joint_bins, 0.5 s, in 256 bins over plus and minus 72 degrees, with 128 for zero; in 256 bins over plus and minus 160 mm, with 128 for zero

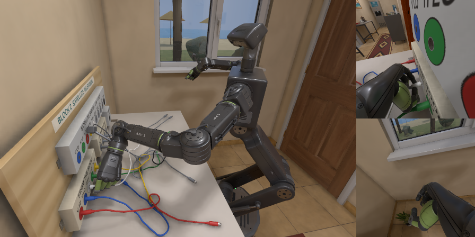R joints 97 92 -88 130 -128 76 -45, 451 -412 208, 65 31 -70, 26 -95 -18, 10, tips 17 29 107, 17 65 108, 7 44 74, -10 40 66, -21 40 59. L joints 54 71 -61 86 35 -96 146, 459 622 61, 41 28 -87, 56 -83 -1, 0, tips 14 -37 105, 18 -58 108, 6 -45 62, -10 -43 55, -22 -42 50. Torso joints 375. Base. Camera 52 961 574, 28 -85 -45, -95 -32 3

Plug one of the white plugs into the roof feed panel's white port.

128 128 128 128 128 128 128 29 128 128 128 128 128 128 128 128 128 128 128 128 128 128 128 128 127 128 127 128 128 128 0 128 127 127 128 129 127 128 128 128 128 128 128 128 128 128 128 128 128 128
